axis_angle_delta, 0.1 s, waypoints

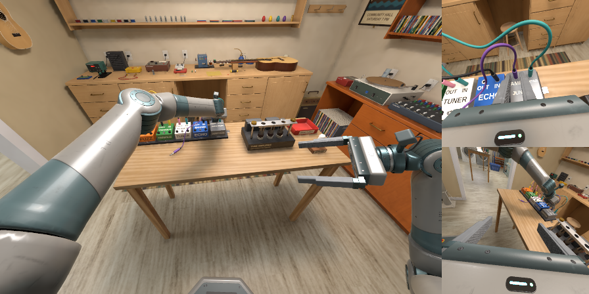R 461 -250 239, 35 84 -42, 94 -32 13, 128. L 946 65 95, 75 11 -65, 15 -99 0, 24. Camera 140 -1 579, 75 2 -67, 2 -100 0

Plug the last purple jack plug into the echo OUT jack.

right position: 0.0 0.0 0.0; rotation: -0.69 -0.71 -0.09 0.1
left position: -3.9 -0.4 3.6; rotation: 0.94 -0.09 0.32 0.1
